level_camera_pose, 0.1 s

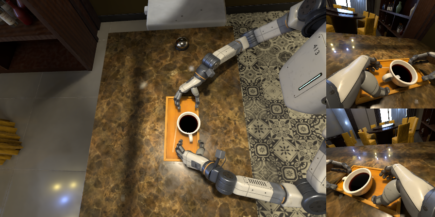R 35 776 282, 1 68 -74, -100 0 0, 66, tips 15 6 124, 21 87 126, 4 87 125, -13 89 121, -28 89 109. L 38 772 109, 0 68 73, 100 -1 1, 66, tips 15 -6 124, 21 -86 125, 4 -87 125, -12 -89 122, -27 -90 109. Camera 1739, -10 94 33, 99 10 0
R509694321501568426400500500066t500500500i500500500m500500500r500500500l500500500 L510693277500568573600499501066t500500500i500500500m500500500r500500500l500500500

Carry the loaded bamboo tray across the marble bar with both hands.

R509690327499575434400500502059t500509500i500496500m500498500r500493500l500495500 L509689270499576565600500502056t500494500i500505500m500505500r500504500l500504500
